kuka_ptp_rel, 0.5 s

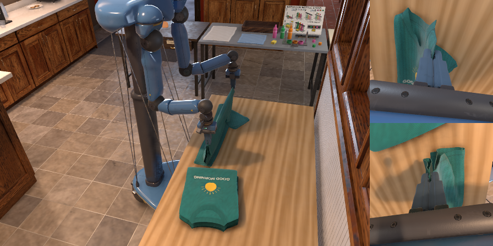R joints 15 -8 117 1 -105 -104, 385 -294 985, 7 0 -100, -100 1 -7, 4. L joints 22 -2 111 2 -106 -112, 408 341 985, 6 0 -100, 100 -1 6, 5. Torso joints 838. Base. Camera 686 -1541 2034, -27 77 -58, 95 30 -4

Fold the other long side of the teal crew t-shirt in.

R: PTP_REL {A1 -1.92, A2 6.94, A3 -13.93, A4 -0.57, A5 4.40, A6 1.65}
R: GRIP(0.0)
L: PTP_REL {A1 -2.59, A2 6.28, A3 -14.03, A4 -0.56, A5 5.80, A6 2.30}
L: GRIP(6.0)
